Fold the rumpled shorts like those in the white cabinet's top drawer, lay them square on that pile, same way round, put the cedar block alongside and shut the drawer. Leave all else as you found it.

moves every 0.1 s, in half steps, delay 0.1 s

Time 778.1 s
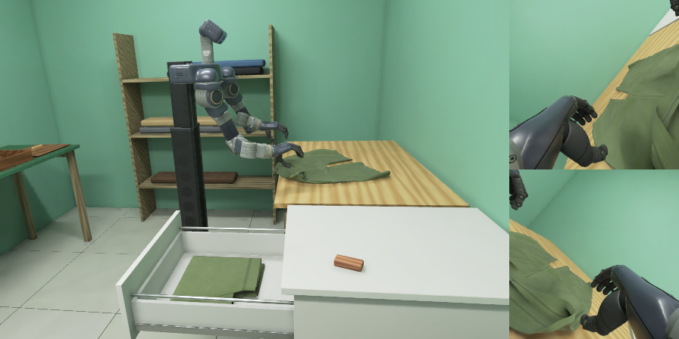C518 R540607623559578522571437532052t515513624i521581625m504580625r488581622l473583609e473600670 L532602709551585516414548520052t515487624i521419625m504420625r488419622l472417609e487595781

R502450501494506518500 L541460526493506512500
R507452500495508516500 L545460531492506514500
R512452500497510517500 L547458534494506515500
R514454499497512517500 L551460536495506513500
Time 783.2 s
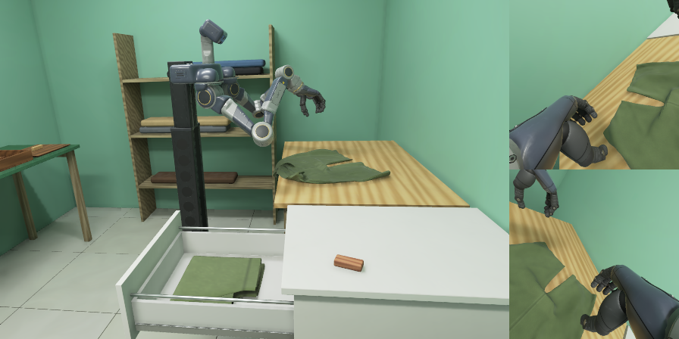C518 R566563661519598494589485544052t515513624i521581625m504580625r488581622l473583609e504576613 L576572738516599495406517528052t515487624i521419625m504420625r488419622l472417609e501573795

R470578504498504527500e483492462
R469574498498506527500e482494467
R468568495499508525500e485494470
R469562494499508522500e487494474
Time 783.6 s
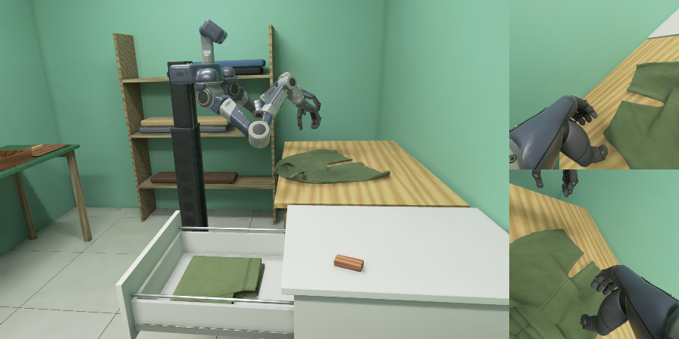C518 R559581662498600492591505541052t515513624i521581625m504580625r488581622l473583609e500575604 L576572738516599495406517528052t515487624i521419625m504420625r488419622l472417609e501573795

R472552493498506520500e489494480
R474542492497506517500e489494482
R479534492499506513500e492496486
R483524493499504509500e494498490
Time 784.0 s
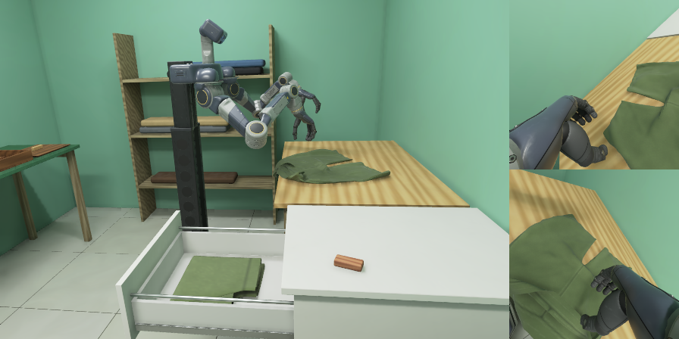C518 R552594661481598491591521535052t515513624i521581625m504580625r488581622l473583609e497573599 L576572738516599495406517528052t515487624i521419625m504420625r488419622l472417609e500573795

R489512496500502504500e497498494
hold
R498500499
R498500499500500500500
